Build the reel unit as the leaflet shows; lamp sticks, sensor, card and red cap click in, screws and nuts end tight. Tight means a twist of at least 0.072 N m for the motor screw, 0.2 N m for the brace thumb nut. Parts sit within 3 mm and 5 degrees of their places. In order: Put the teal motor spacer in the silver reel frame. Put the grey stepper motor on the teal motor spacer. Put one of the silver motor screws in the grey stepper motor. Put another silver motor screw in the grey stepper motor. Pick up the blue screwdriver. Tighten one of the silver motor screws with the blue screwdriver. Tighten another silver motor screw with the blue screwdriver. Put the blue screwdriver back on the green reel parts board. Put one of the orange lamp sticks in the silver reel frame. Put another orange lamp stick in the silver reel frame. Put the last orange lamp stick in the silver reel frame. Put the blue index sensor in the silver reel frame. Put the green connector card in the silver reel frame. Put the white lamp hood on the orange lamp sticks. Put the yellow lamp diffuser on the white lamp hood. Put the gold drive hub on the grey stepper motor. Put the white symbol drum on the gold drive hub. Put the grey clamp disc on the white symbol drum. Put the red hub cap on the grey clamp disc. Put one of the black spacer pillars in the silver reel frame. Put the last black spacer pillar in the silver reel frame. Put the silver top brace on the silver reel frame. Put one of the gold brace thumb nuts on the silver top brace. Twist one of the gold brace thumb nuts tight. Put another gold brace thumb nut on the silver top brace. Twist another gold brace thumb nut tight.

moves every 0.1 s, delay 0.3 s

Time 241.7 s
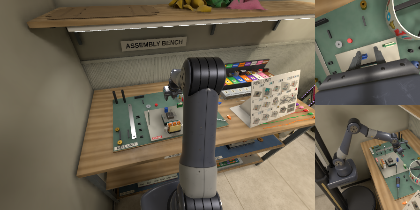C544 R524644418492594532597501524039e531547326

R495512554
R496514546
R497517530
R499520513
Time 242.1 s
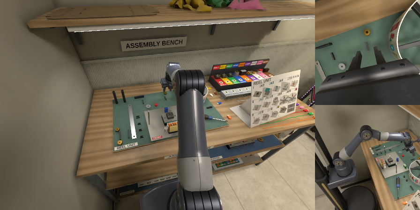C544 R521648444492594532597500524039e529567345

R500514504
R500506501
R500500500
hold
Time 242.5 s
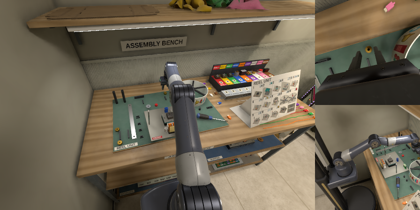C544 R520656458492594532597500524039e528588355

hold
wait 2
R501498498
hold
R500499498
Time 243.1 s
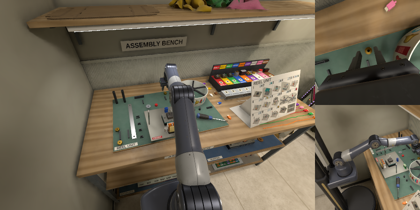C544 R520657459492594533597500524039e528589355

hold
R500499499
R501501499
R500508498
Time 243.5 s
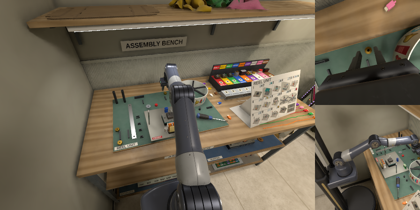C544 R520657458492594533597500524039e528588355

R500515498
R500518498
R500517499
R500513499
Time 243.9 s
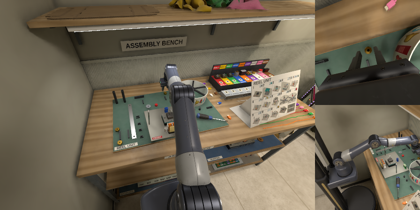C544 R520659458492594533597500524039e528589355

R500508499
R500503499
hold
hold
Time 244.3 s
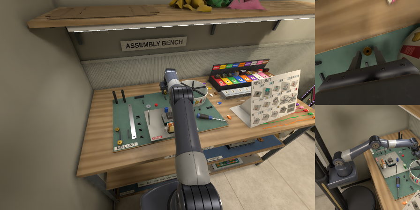C544 R520666458492594533597500524039e528591356

R501499499500500500476
hold
hold
hold
